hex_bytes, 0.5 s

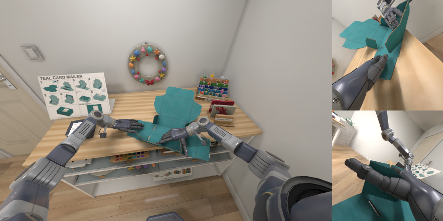R 23 616 371, -47 88 -12, -87 -48 -15, 84, tips 123 19 42, 26 140 101, -1 96 127, -13 91 122, -32 92 108. L -250 632 468, 8 99 9, -93 11 -34, 30, tips 56 -104 74, 27 -143 97, 4 -154 101, -18 -142 101, -40 -123 85. Base. Camera 1430, 0 67 74, 100 0 0

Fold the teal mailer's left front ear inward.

82B8C563D8008008001FE80080080080080080085680E7E480080080080080080080A81186C800800800B0E8008008008008008008037F27F9800800800800800800800800800
